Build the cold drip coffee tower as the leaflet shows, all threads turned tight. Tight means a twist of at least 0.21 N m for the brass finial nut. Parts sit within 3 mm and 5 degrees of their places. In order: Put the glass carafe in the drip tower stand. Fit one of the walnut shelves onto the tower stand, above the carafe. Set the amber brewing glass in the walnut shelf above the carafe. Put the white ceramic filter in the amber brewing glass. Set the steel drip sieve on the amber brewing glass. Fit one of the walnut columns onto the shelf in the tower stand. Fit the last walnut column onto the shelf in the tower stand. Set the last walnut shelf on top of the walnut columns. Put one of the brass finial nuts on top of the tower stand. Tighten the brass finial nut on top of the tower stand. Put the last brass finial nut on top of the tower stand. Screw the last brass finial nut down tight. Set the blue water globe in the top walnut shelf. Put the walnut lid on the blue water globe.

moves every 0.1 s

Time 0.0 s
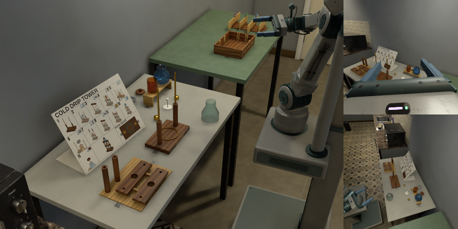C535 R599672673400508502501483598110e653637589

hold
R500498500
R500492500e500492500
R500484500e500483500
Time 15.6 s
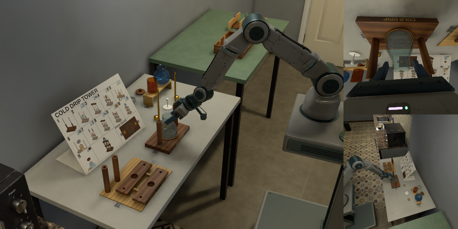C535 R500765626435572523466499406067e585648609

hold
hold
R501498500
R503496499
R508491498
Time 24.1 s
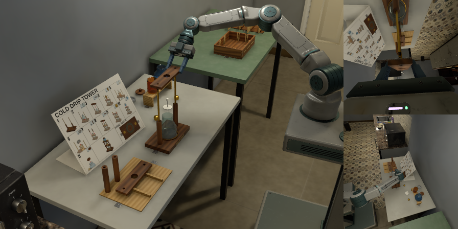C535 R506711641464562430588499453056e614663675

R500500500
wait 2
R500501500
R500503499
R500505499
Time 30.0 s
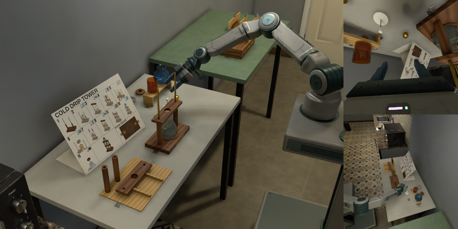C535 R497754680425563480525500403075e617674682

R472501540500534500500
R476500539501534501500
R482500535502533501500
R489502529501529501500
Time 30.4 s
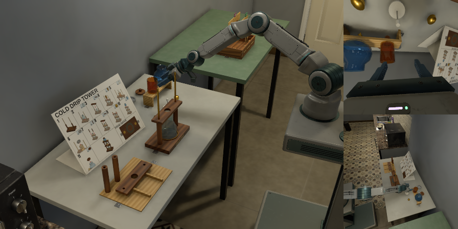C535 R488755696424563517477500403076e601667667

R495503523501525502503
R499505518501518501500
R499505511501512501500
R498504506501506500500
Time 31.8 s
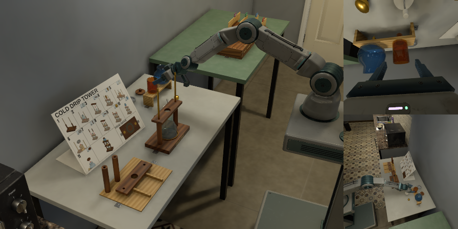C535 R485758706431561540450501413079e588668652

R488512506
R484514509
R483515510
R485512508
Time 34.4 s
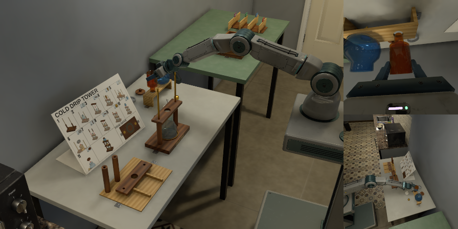C535 R475754711431561540450501413057e582677646

R502456495
R503455489500499500500
R504455483500497500500
R506455476500496500500
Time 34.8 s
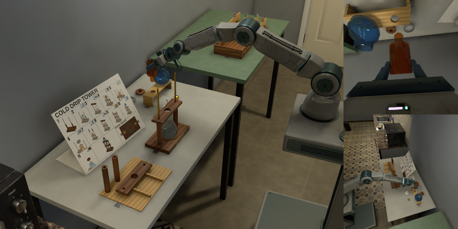C535 R476736707430561538452501412057e585663641

R507455470500495499500
R507456466499495499500
R508459464499495499500
R508466461500495499500
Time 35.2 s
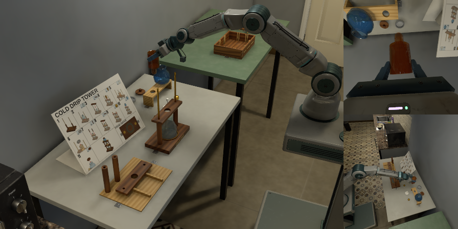C535 R479718693429562533458500409057e592647634

R507473457500494500500
R505483452500494500500
R504491449500494500500
R503499445500494500500
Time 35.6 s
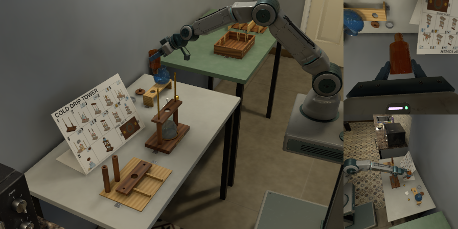C535 R481710674426562527466501406057e598636625

R503503443500495500500
R504505443500495499500
R504505442500494499500
R504506444499494500500
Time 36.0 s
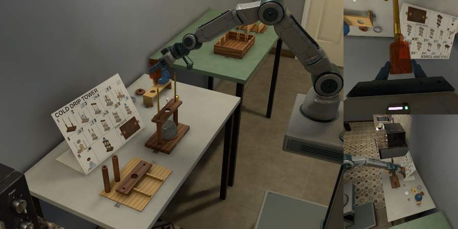C535 R482711649425562521474501404057e600631615

R506508447499496500500
R510512455
R515517464500501501500
R520523478501504501500e502498485
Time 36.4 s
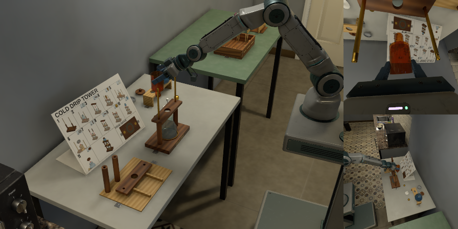C535 R486716630424562519477500403057e602629605

R522526489500507501500e500500488
R521524497500507500500
R518521500500506500500
R511514502500504500500
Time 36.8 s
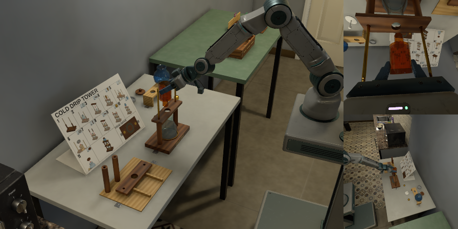C535 R494726627425561526468500405057e602629602

R506509501500502500500
R502505501500501500500
R501504500
R500502500
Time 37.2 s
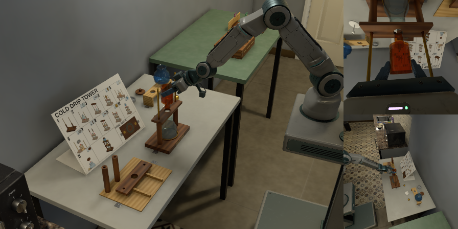C535 R496729627425561527466500406057e601630601

R500501500
hold
hold
R500500500
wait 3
R500500501
R500502501
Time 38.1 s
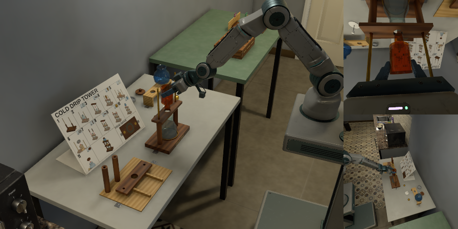C535 R496730627425561527466500406057e600630602

R500504500
R500505500
R501506500
R501506500
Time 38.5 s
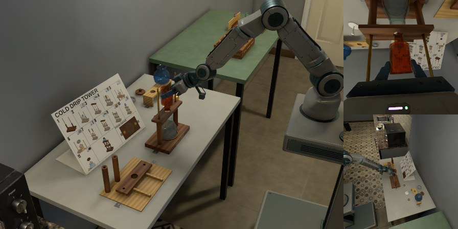C535 R496732627425561527466500406057e599631602

R500506500
R500505500
R500505500
R500505500
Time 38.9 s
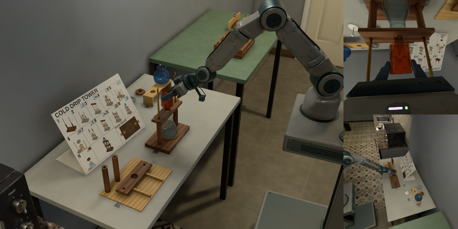C535 R496734627425561527466500406057e598633603

R500505500
R500506501
R501506501
R501506500
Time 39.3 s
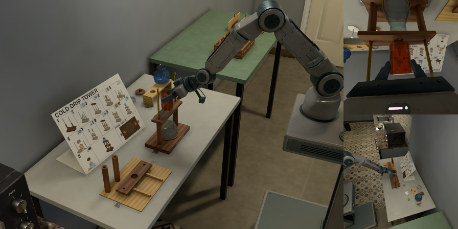C535 R496737628425561527466500406057e597634604

R500505499
R500505499
R500505500
R501506500
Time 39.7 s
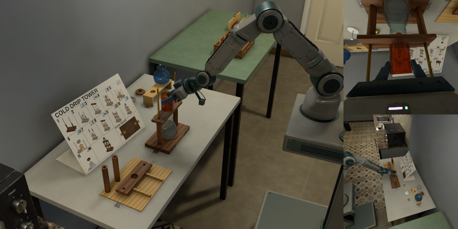C535 R496739627425561527466500406057e595635604

R500506500
R500506501
R500504501
hold
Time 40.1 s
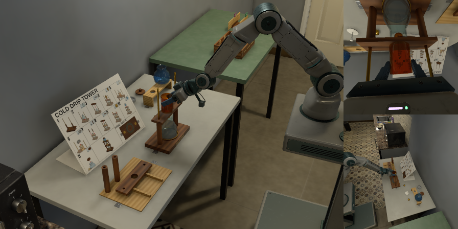C535 R496741627425560527466500406057e594636605

R500500500
hold
hold
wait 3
R501500500500500500517
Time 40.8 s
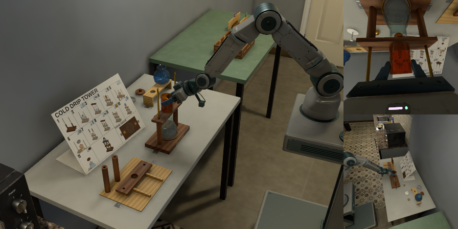C535 R496741627425561527466500406057e594636605

hold
hold
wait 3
R501498500
R503497499
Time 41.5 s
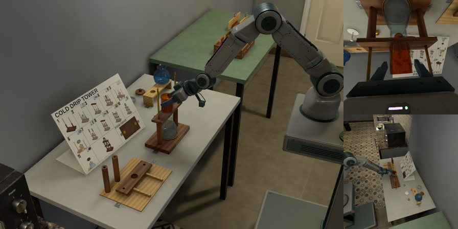C535 R496741627425561527466500406074e594636605

R508494498
R512490496500500500497
R517485494500499499500
R520481492500498498490
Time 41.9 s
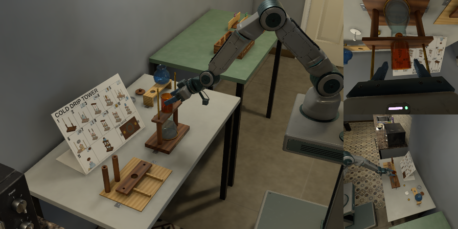C535 R501737626425561527466500406071e599632604

R520479491499495494500
R517478490498492491484
R512478491497489488500
R509480492497488486491
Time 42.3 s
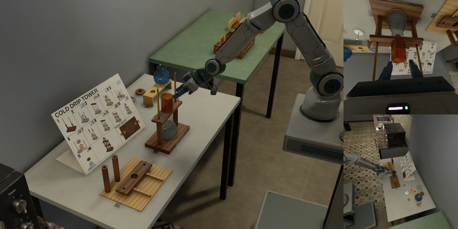C535 R508728622431570518477501403045e609623603

R505484494497488487500
R502488495498490489500
R501493498498494493500
R501496498499497496500
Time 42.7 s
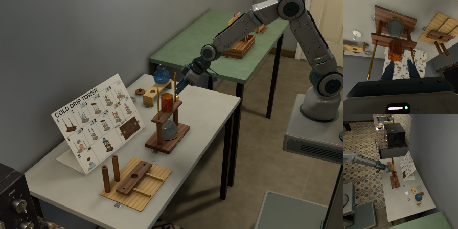C535 R509723619441580506491501400036e612621602

R501498500
R500499500500500500497
hold
hold
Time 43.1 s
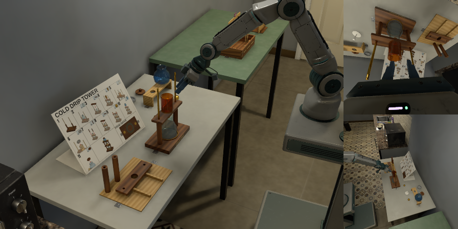C535 R509722619442581505491500400033e613621602

hold
hold
B504500500
B515500500
B531500500
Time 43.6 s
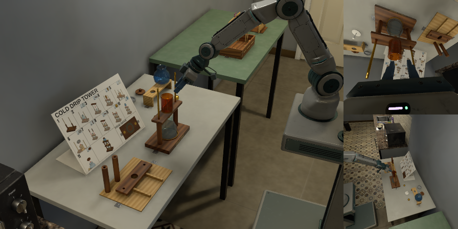C535 R507722620441581506491500400033e611621602

B545500500
B555500500
B558500500
B556500500
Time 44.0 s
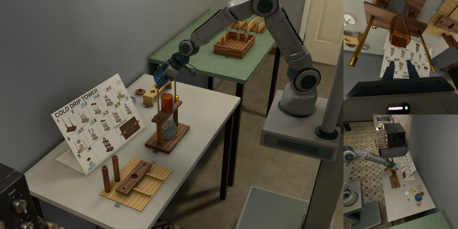C535 R485723629442581505491500400033e591621611

B549500500
R501499500 B538500500
B522500500
hold
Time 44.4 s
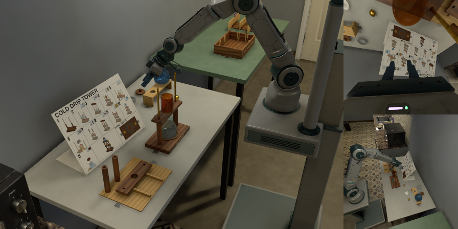C535 R472723635442581505491500400033e576621617

hold
hold
hold
hold
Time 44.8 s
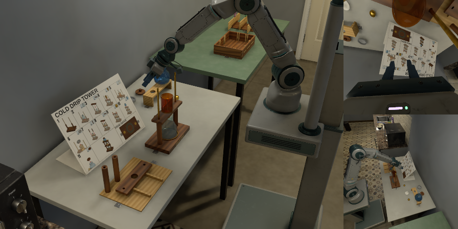C535 R473723635442581505491500400033e576621617

hold
R501499503
R501499507500501500500
R503498516500502499500
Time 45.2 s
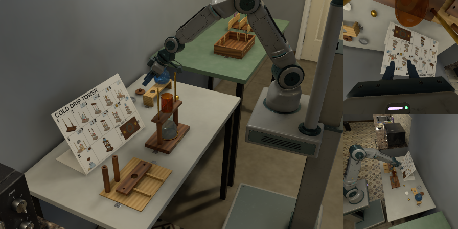C535 R473722637442581506490500400033e576621617

R505496525500503499500
R508497536499505498500
R511500543499507497500
R516507544498510495500
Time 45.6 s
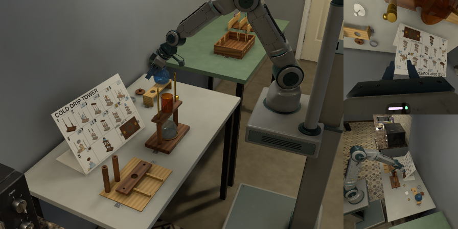C535 R477722652445583510482500402033e577621622

R521515542498512493500
R527524539497513491500
R530531536496514490500
R532536533496515489500
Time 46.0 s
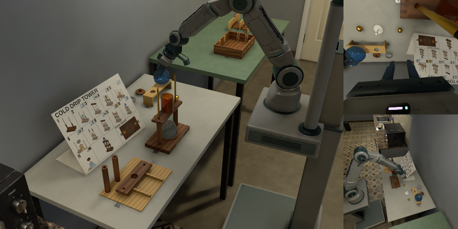C535 R489732668459590514463498407033e573623625

R531537531496515488500
R527538530495513488500
R521539531495511487500e471526511
R513539531494506486500e467533516
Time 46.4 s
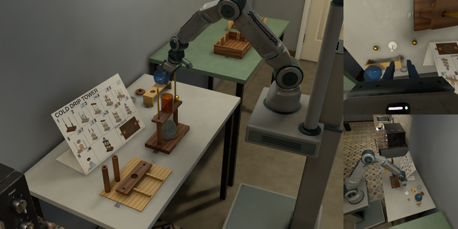C535 R499749681479597513447500415033e563631629

R504539528493501485500
R497535526492498487500
R494531522493496489500
R494523516495496492500
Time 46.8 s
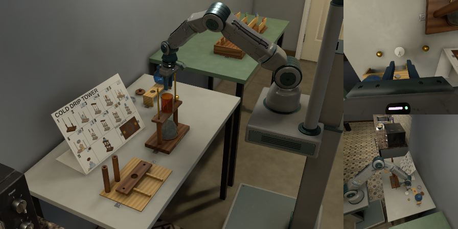C535 R498763691497600502450501413033e551648639

R496517509497497494500
R498510504
R499506501
R499503500
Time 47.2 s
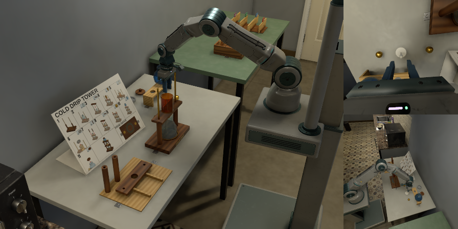C535 R497767693501600500452501413033e547655643

hold
hold
hold
R500502500
R500506500
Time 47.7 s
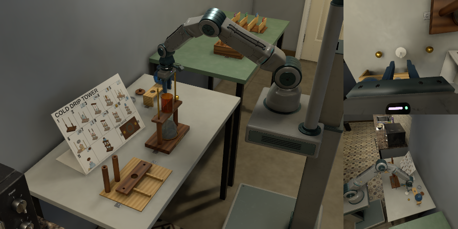C535 R497767693500600501452501413033e547655643

R500513500
R500518500
R500522500
R500524500
